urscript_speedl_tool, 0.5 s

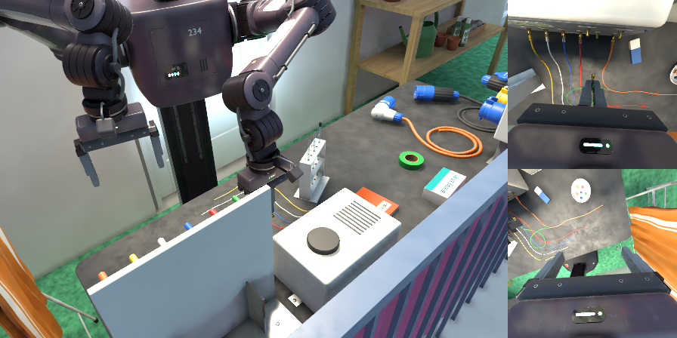R -262 441 563, 0 100 0, -92 0 -39, 110. L -4 613 617, 2 100 -3, -79 0 -61, 4. Base. Camera 705, -4 63 78, 100 6 0

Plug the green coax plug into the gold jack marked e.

speedl(in_tool([0.000, 0.000, 0.000, 0.00, 0.00, 0.00]), a=5) # right
rq_move(0) # right
speedl(in_tool([0.087, 0.009, 0.058, 0.01, 0.00, -0.03]), a=5) # left
rq_move(254) # left
set_base([0.000, 0.000, 0.000])
